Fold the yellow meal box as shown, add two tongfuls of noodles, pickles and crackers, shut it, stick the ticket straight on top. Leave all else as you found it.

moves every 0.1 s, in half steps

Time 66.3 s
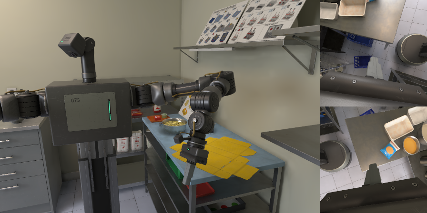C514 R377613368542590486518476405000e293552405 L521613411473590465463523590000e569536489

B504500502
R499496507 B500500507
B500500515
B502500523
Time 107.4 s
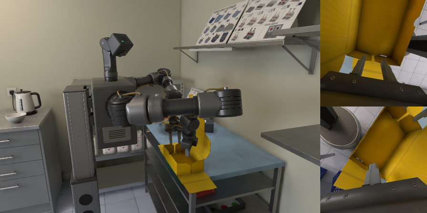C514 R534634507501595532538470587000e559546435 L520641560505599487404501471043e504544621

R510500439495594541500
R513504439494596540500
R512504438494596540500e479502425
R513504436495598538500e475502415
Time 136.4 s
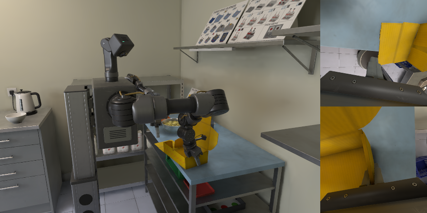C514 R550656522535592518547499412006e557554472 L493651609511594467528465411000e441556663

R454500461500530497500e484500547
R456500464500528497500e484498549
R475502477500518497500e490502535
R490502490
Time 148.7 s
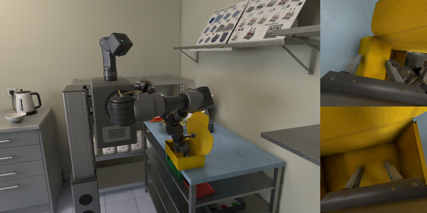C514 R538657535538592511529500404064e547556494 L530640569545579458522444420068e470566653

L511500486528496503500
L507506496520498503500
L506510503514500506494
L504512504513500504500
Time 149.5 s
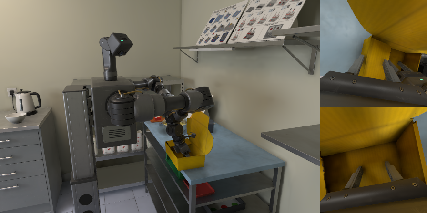C514 R538657535538592511529500404064e547556494 L530642568541589480525468409055e489557640

L503512506518500504496
L503512506517500506500
L504510504516500504497
L504510504516500504500
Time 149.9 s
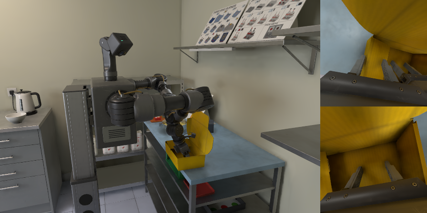C514 R538657535538592511529500404064e547556494 L530644568539592489526478406048e497554632

L504510504513500504496
L506510506510500501500
L504510507508498500496
L503510506509498497500
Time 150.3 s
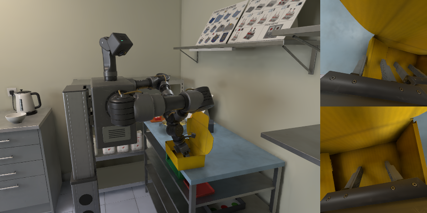C514 R538657535538592511529500404064e547556494 L530645569538592497527486405040e501553627

L503510506507500499496
L503510506507500499500
L504508504
hold
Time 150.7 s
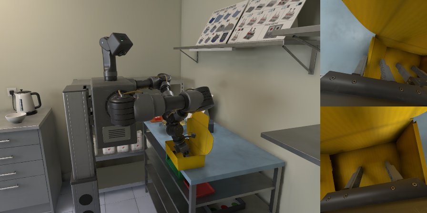C514 R538657535538592511529500404064e547556494 L529646570539592501526490404037e503553624

hold
L504504501500500500497
hold
hold
hold
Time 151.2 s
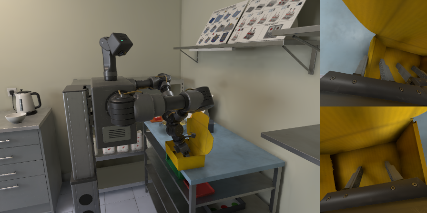C514 R538657535538592511529500404064e547556494 L529646570540592501526490404034e503553623

L506508506503500497495
L506512509506500494490e510502487
L508516509509500494500
L510516507510500496493
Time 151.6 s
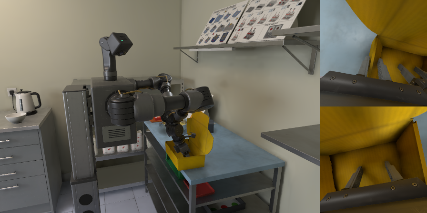C514 R538657535538592511529500404064e547556494 L530647571543590505526493404024e505553621

L510520510511500500495
L508522509511500503491
L506524509510500504500
R503526497499500504467 L504520507506498503487
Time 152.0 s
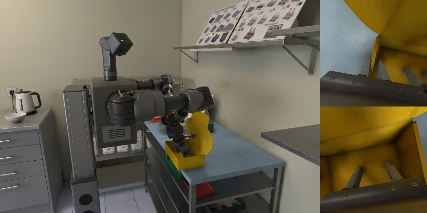C514 R538657535538592511529500404064e547556494 L530651572542590512526500403014e508555616

R497496491 L504514507504498501500
R494460483 L506514503
R492416474 L506520500
R485390465e492388491 L500524500
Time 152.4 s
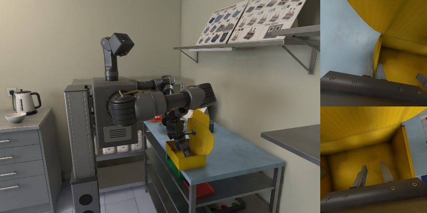C514 R538649532536593511529500404031e548549492 L531652573542590513527501404006e508556615

R492408438500502494500e490386484 L496532501501500501497
R512446412499504490500e500420469 L497532506
R535510421497504491500 L496542507501500501500
R548562449497502494500 L496548507501500501506
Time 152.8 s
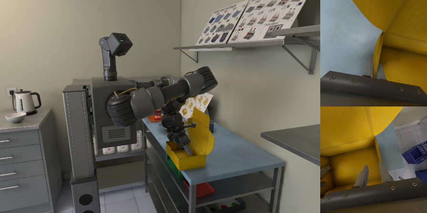C514 R538637517541591511527499404031e549534486 L531655573542590513527501404006e508559616

R548590481 L497542508
R540586500500502500469e526594472 L500538508
R524554507
R510522504500500500500
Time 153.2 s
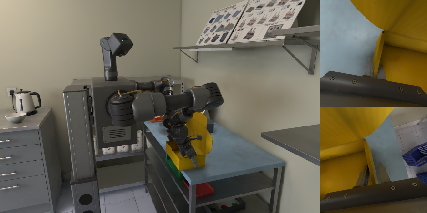C514 R545652515542590509526498403027e554550480 L530656573538592511527501404007e507559617

hold
hold
L504530510
hold
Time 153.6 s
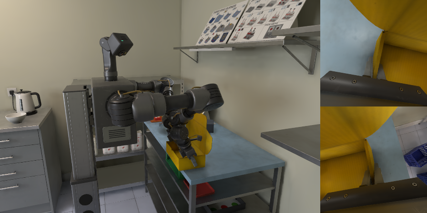C514 R546653515542590510526499404006e554551480 L530656573537592511526501404006e507559617

hold
hold
hold
L504530510506500489518
hold
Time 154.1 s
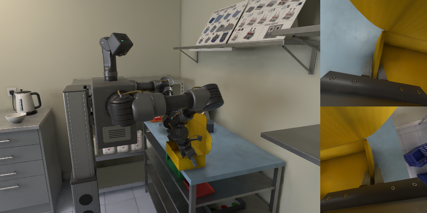C514 R546653515542590511526499404006e554551480 L530656573537592511526501403017e507559617

hold
hold
L506516506
L506492503
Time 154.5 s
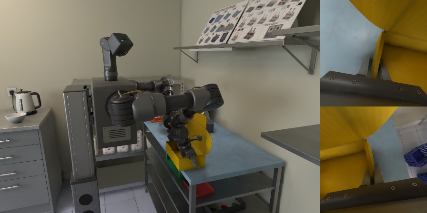C514 R546653515542590510527499404006e554551480 L530656573537592512526502404024e507559617

L500468500504500487500
L489446497
L476426493e516418465
L465414490e515386452
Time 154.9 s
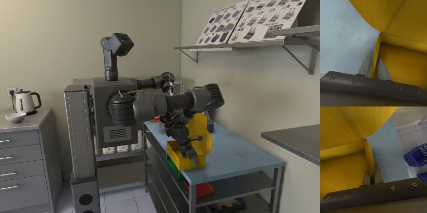C514 R546653516542590510526499403006e554550480 L527645572541590513526502404024e509550613

R503500514 L470412498493492504500
R510502538499498499500 L484422513476480518500
R517502562499496499500 L501430527463470528500e410462631
R516502571500496500500 L507436535455468531500e397478629
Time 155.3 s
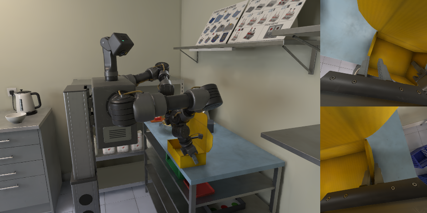C514 R548653522542590511527499404006e553551483 L524630574531595505538492408024e501534623

R516500571499496499500 L507426541463474525536e403472601
R516500565 L504406547480488514500e412452570
R512500547500498500500 L501392552e419440549
R507500521 L500390557e422438538
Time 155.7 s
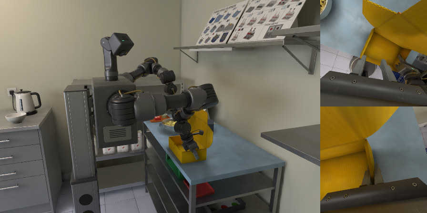C514 R551653535541590511529498404006e550551489 L525613584520598492550483415042e482525639

L502392559e426444528
R501502501 L505392559e432448519
L515408544489486500500e440466519
L528434520470462498500
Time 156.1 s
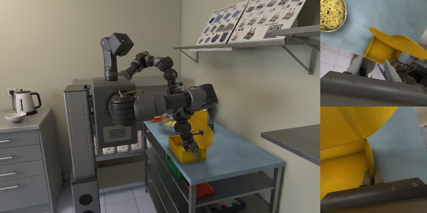C514 R551653536541590512529499404006e550552489 L527590595521597488555478419060e468515644

L540462500453440498500
L548480489445430495500
L552484482442426495500
L555486476441426494500
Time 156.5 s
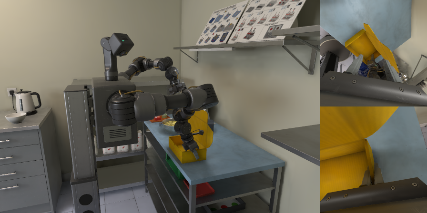C514 R551653536541590512530499404006e550552489 L535585593533589468580456460060e462523651

L557488472439426495500e481556527
L557488472439424495500e484548521
L544490479453440495500
L521496487475470497500
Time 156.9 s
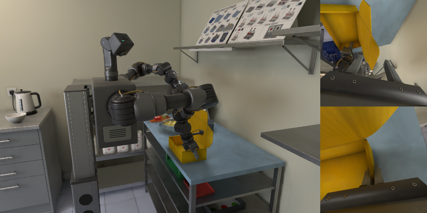C514 R551653536541590512529499404006e550552489 L546583588555572457583450525060e459532656

hold
hold
L501500499
hold
hold
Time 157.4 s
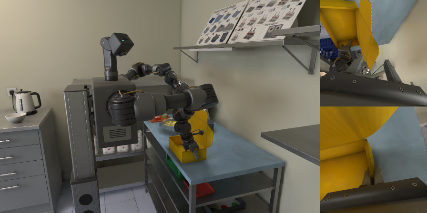C514 R551653536541590512529499404006e550552489 L546583588556571457583450526060e459534656

L499500499
L494498497
hold
L499498499
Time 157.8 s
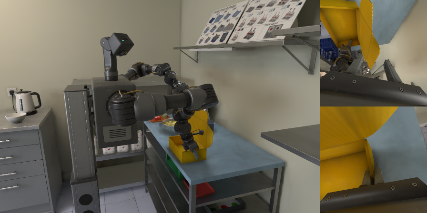C514 R551653536541590512529499404006e550552489 L546582587556571457583450526060e458533656

R500500500
L500500500
hold
L510512493501500499487
L527534479
L544552468
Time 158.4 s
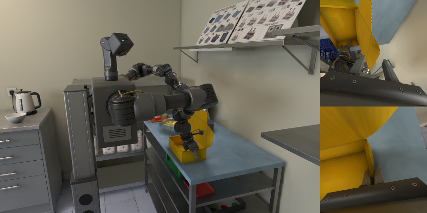C514 R551653536541590511529499404006e550552489 L548585586556571457583450526047e461535655

L550560465501502501500
L540546472500502500476
R500500500499500499500 L517524486
L503504497
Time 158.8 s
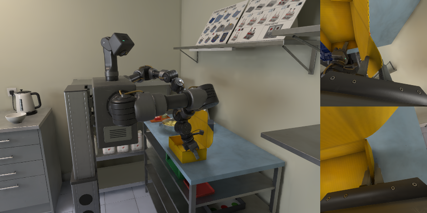C514 R552653536541590512530499404006e550551489 L556594580555571457583450525024e471539652

hold
L500498500501500496496
R501502499 L503498500504500487500
L513502502507500473493
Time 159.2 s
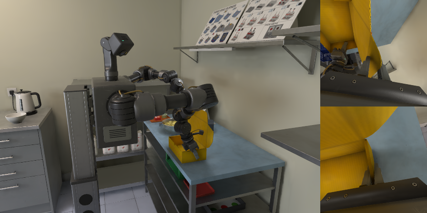C514 R551653536541590512529499404006e550552489 L556594580557570457582448524021e470540652

R500500497 L523508506512500458500
L527516507516500448492e480556517
L523528506517500444500
L523534506516500439497
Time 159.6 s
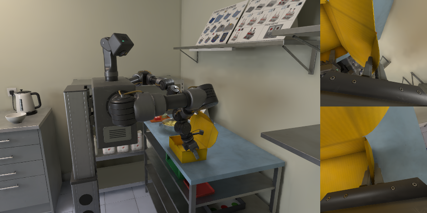C514 R552653536542590511528499404006e550552489 L560597581577551463560422517009e466551655

L525546509519500434500
L528552512519498428500
L528556514520498424500e486662469
R499500501 L523550514520498429532
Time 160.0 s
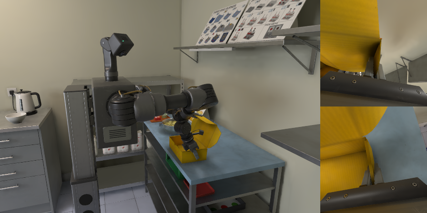C514 R551653536541590511529499404006e550552489 L566606583593514467516401505004e462580654

L503526506513498465500
L486496494499498504500
L477470491491500525500
R501500504 L472460494491502531500
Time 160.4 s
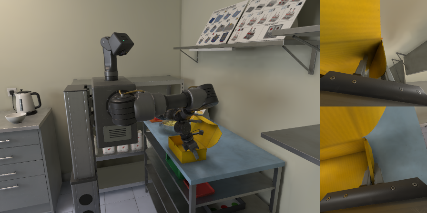C514 R551653536541590512530499404006e550552489 L565607583595507469508400503036e461584653

R498500527 L442456509490500532500
R494502551 L412456522493504535500
R488500565499498499500 L398460528508516537500e413384546
R487500569 L402470526527532538500e426378531
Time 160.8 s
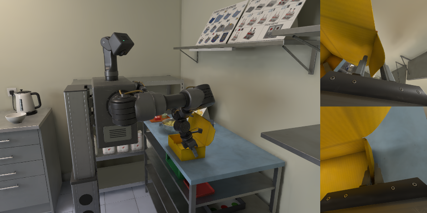C514 R550653544542590512530499404006e546553495 L550598586589528465531405504035e449566661

R490500569 L414484521545548543500
R492502566500498500500e471526542 L419494518558558544500e483434506
R494502565e471528539 L424496516565564546500e521396487
R492502564500498500518 L425502518563564544500e547384476
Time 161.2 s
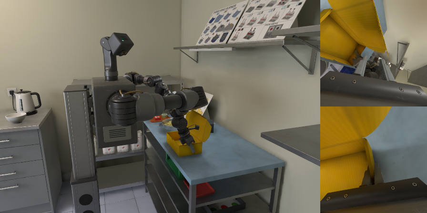C514 R549653556541590512531499405006e541557504 L535596590566559454547420464035e443548663

R491500542 L429504514565566537500e561386468
R497500517 L436512507559566523500e558424468
R503502503 L451524495547568496500e528466483
R506498503500502497500 L460528491536572473500
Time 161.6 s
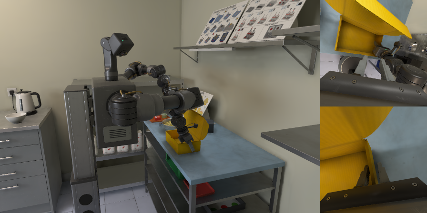C514 R548653564541590512531498405024e537558508 L522597592534587464532453418035e452532658

R493474499 L466536488529576461500
R479442496 L470540487524576456500
R466418486500498500500 L475542483524574456500
R459414476500490503500e507422484 L475542480524576456500
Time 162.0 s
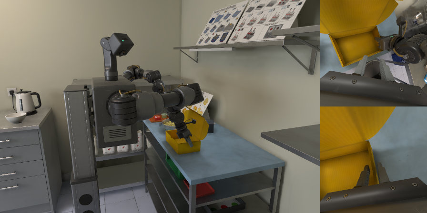C514 R544644563542590512531498405024e538551507 L515606589539584462468473409035e447539661

R459430456499460507500e534422444 L476542479526576455500
R464454437498430513500 L475542480524574456500
R468470425498412516500 L475544480526574455500
R477474416498412513500 L479540481523570458500e475534505
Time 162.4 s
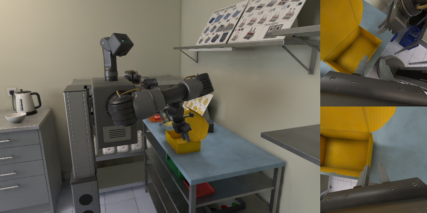C514 R537632552529592526566500425024e548539491 L509615585542578454422505438035e441549663

R487474401503424503500 L485526490516546473500e482520504
R497474385510442493500 L492510497506518489500
R505478374514452486500
R512476373516456485500
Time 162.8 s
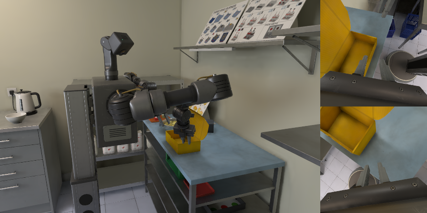C514 R535627530517590540592500461024e558538458 L507618584542576451413519455035e438552664

R515478373516456485500
R518478373516456485500e473540265 L501500499
R515478373516456485500 L501500499
R514476374514456483500
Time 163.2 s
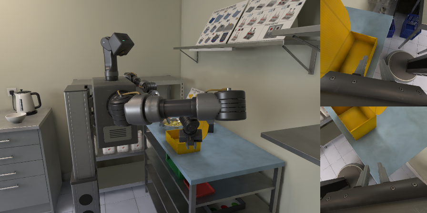C514 R538623508514584553599492487024e553545412 L508618584542577451413519455035e438552664

R514476374514456483500
R515478384513458485500 L499500501
R510486425510472490500
hold
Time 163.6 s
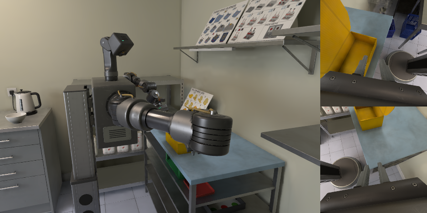C514 R541618482505577564597481515024e531552378 L507618584542577451413519455035e438552664

hold
hold
R500500500 L500500500
B500500499
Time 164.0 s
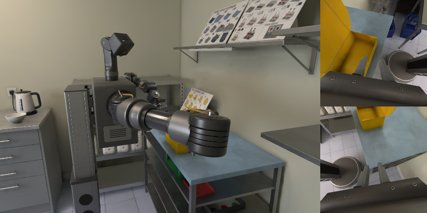C514 R541618482504577564597481516024e530552377 L508618584542576451413519455035e438552664

B499500494
B498500486
B498500477
R501500499 L501500499 B498500470
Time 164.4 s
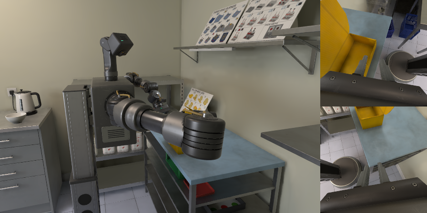C514 R540618479506577564597481514024e525552373 L509618582541576450412519457035e444552663

L503500497500502500500 B497500463
B495500456
R497500497 B494500449
B494500442
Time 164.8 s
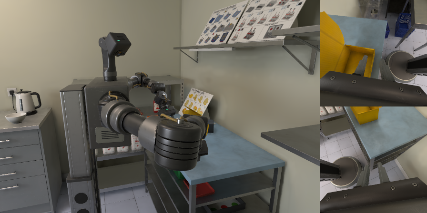C514 R534618463515577563598481501024e506552361 L518618569533576445406519471035e462552659

B494500437
B493500431
B493501427
R499500499500502500500 L499498499 B493501423
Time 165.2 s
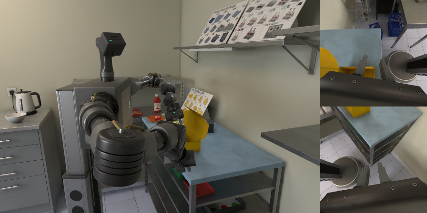C514 R522618443527577559596481481024e474552348 L526618550521576439402519489035e490552649

B492501421
B492501419
L500500500 B491501415
B491501415
